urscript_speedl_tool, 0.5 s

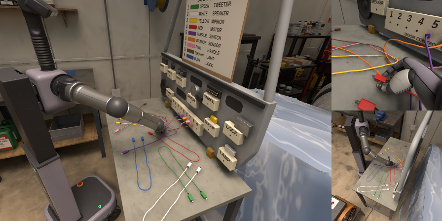R -35 660 939, -42 80 44, 75 3 66, 9, tips 13 23 104, 13 54 105, 5 36 62, -9 33 55. Base. Camera 673, 1 48 88, 100 -3 0

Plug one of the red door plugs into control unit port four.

speedl(in_tool([0.000, 0.000, 0.000, 0.00, 0.00, 0.00]), a=5)
rq_move(255)
set_thumb([0.000, 0.008, -0.002])
set_index([0.004, -0.013, -0.001])
set_middle([0.000, 0.000, 0.000])
set_ring([0.000, 0.000, 0.000])
set_base([0.000, 0.000, 0.000])
